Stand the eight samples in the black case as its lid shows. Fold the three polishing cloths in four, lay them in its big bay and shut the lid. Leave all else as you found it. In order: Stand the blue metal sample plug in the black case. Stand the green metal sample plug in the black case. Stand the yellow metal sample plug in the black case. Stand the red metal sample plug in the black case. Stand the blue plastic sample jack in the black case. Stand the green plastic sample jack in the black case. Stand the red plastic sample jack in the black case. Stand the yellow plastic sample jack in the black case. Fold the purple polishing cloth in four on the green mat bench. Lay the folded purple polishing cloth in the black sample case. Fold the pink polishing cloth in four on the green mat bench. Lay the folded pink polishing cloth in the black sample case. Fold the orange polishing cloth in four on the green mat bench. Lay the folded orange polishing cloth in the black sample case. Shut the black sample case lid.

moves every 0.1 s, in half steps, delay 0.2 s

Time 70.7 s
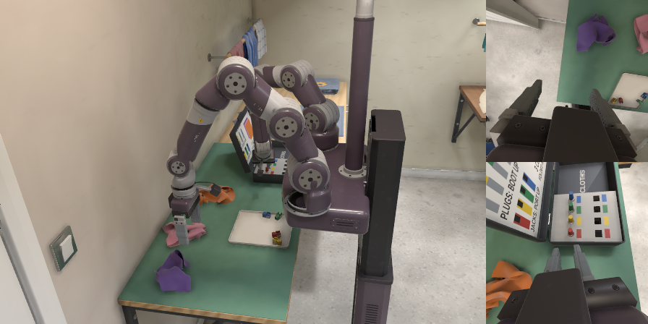C528 R509734670499579562600500501027e511620633 L450693501500600501524499597094e491580500

R497496456471474497500
R497496454471474495500
R497496456471474493500
R497498456471474493500
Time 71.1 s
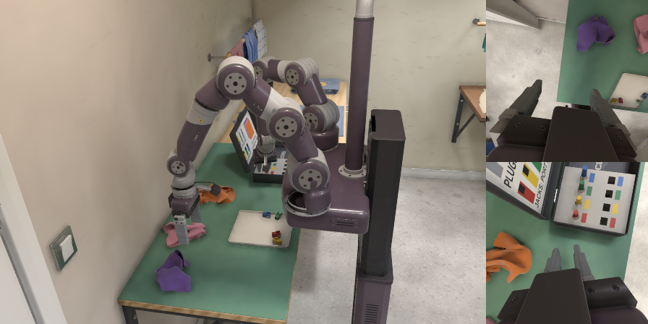C528 R508734661491589544598500520027e515613633 L450693501500600501524499597094e491580500

R497498456473474493500
R499498456473474491500
R501498456475472489500
R501498456475472489500
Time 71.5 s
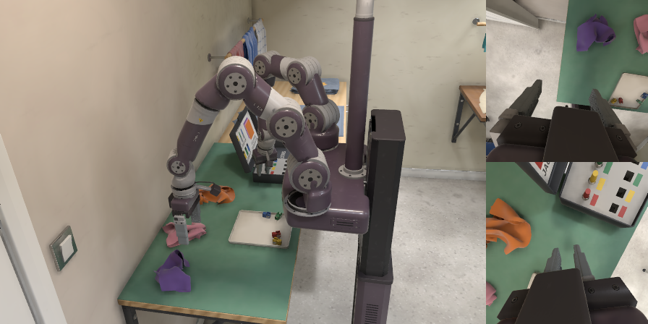C528 R507733651491597523592499540027e517609633 L450693501500600501524499597094e491580500

R501500456475472489500
R501500458476474487500
R503500457478474484500
R501500460478474484500
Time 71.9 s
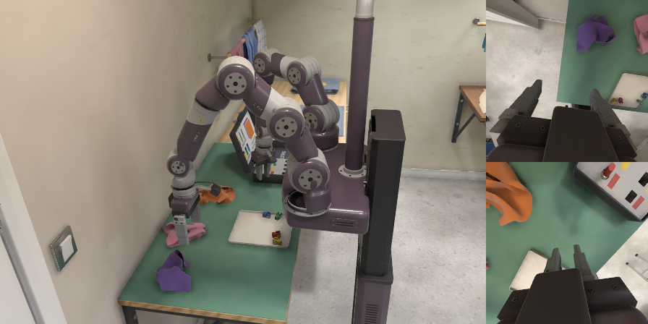C528 R507734643496600507583499556027e515608633 L450693501500600501524499597094e491580500

R500502464480476486500
R500502468482478486500
R502502468484478486500
R506504465484476484500e461512495 Le502500500
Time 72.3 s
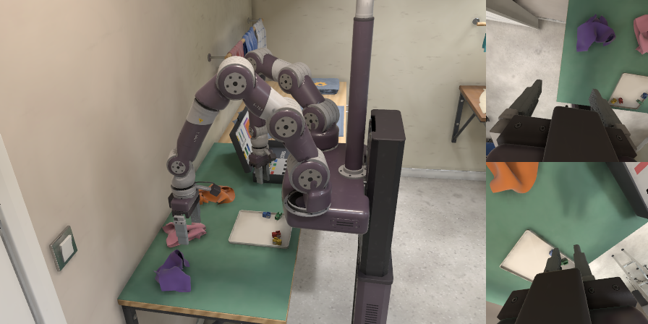C528 R507734635507600493572500569027e506608636 L450693501500600501524499597094e491580500

R506504463484474482500
R505504461484474480500
R503504461485474478500
R503504461487474477500
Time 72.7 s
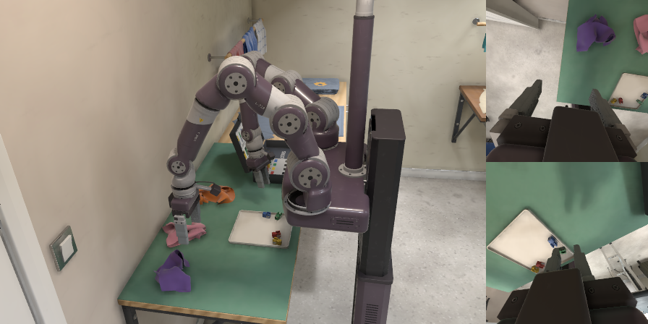C528 R508735627523596485558499581027e499611634 L450693501500600501524499597094e491580500

R505506461487472477500
R506504463487472477500
R508506465487474477500
R506508465489474477500
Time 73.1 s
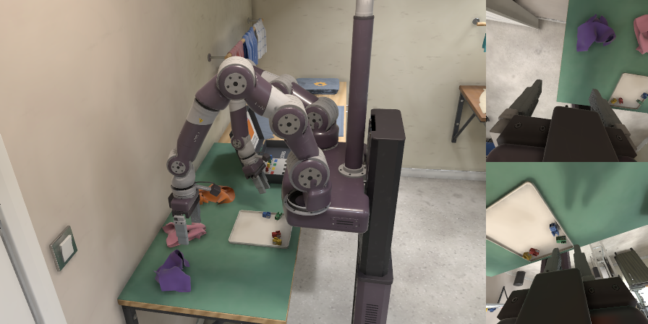C528 R509736619542589483540499591027e492616626 L450693501500600501524499597094e491580500

R506520467491476479500
R505542475494480483500
R504558483497486488500
R503556492
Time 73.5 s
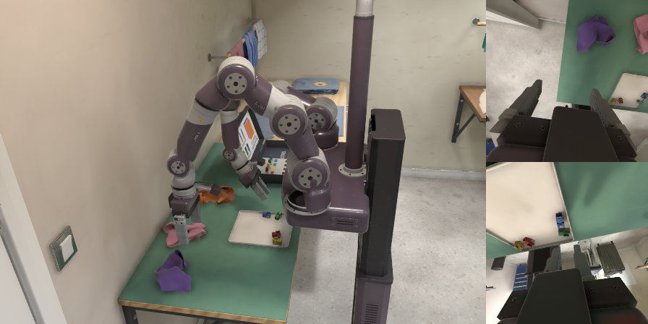C528 R509741613558580486524500597027e485627618 L450693501500600501524499597094e491580500

R502540498
R502520500
hold
hold
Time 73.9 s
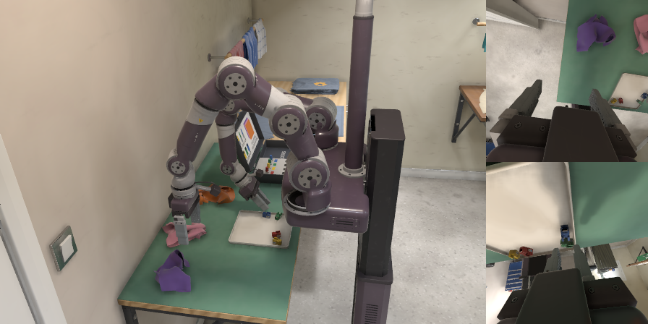C528 R509750612560579487521500598027e483636617 L450693501500600501524499597094e491580500

R502498500500500500500
hold
hold
R502506502
R502514502
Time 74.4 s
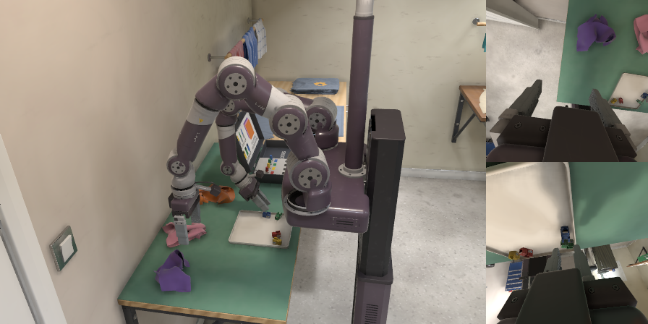C528 R509750612560579487521500598027e483637617 L450693501500600501524499597094e491580500

R502522502
R502526500
R502522500
R502516500
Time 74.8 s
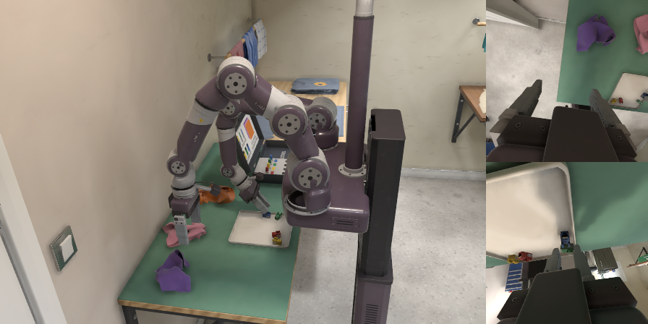C528 R510754612560579487521500598027e482641617 L450693501500600501524499597094e491580500

R502508502
hold
hold
hold
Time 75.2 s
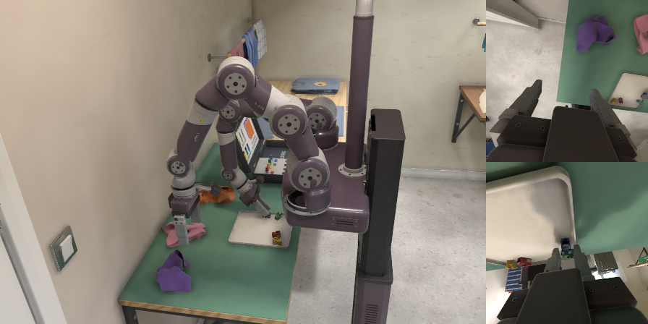C528 R510757612560579487521500598027e482643617 L450693501500600501524499597094e491580500

R502498498500500500496
hold
R500500500500500500496
hold
R502498500500500500496
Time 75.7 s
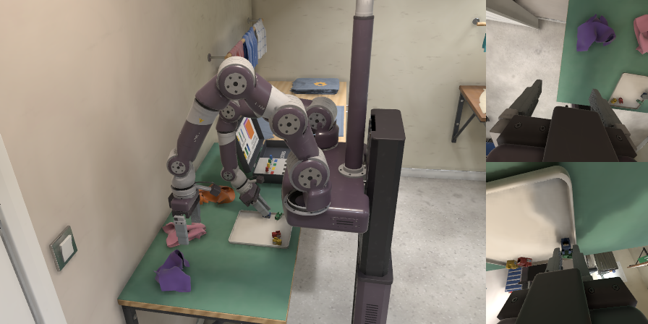C528 R510757612560579487521500598019e482643617 L450693501500600501524499597094e491580500

hold
R502498500500500500496
hold
hold
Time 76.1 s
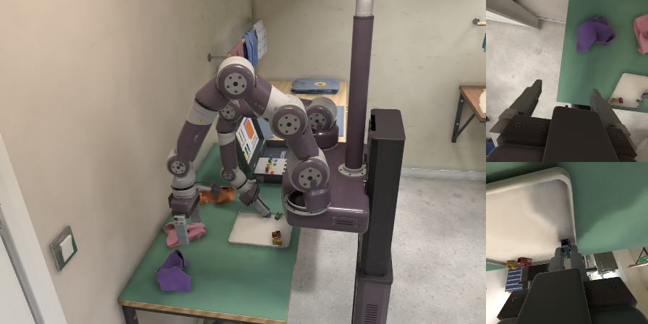C528 R509757612561579487521500598017e482643617 L450693501500600501524499597094e491580500

hold
R502498496
R501498494
R501498492
R499498492
hold
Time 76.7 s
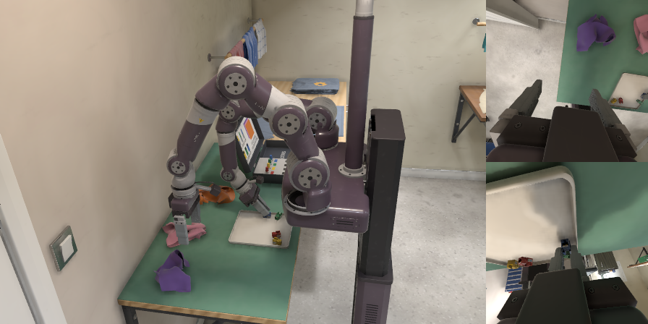C528 R509757611561579487521499598017e482643616 L450693501500600501524499597094e491580500

hold
R502500500
hold
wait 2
R502498500500500500510
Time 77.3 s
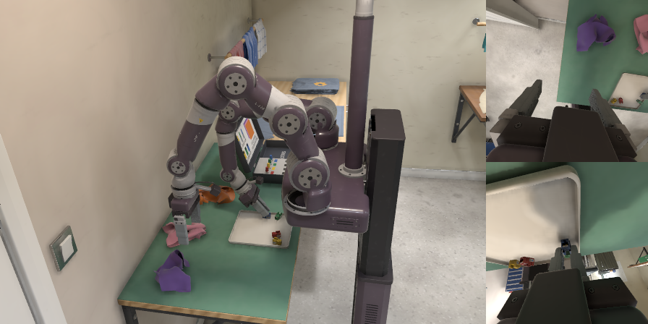C528 R509757611561579487521500598017e482643616 L450693501500600501524499597094e491580500

R502498500500500500506
hold
hold
hold
hold
